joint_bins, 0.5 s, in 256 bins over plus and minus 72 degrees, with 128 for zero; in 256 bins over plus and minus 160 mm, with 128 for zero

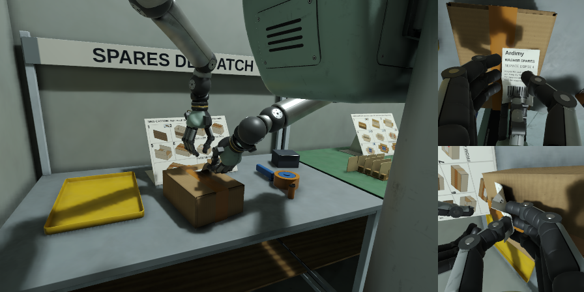R joints 60 29 -108 114 -3 -79 -74, 512 -26 975, 75 7 -66, -65 -5 -76, 0, tips 0 -7 145, 23 2 146, 0 8 146, -23 2 146. L joints 96 -1 -123 67 -60 18 -103, 592 0 1010, 0 0 -100, 10 -99 0, 28, tips 0 24 145, 23 -22 147, 0 -22 147, -23 -22 147. Torso joints 903. Base. Camera -180 344 1247, 85 -47 -25, -47 -88 3

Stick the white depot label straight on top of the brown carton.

128 128 126 127 129 129 129 0 128 128 128 128 128 128 128 128 128 128 128 128 126 124 127 124 129 129 127 57 128 128 128 128 128 128 128 128 128 128 128 128 128 128 128 128
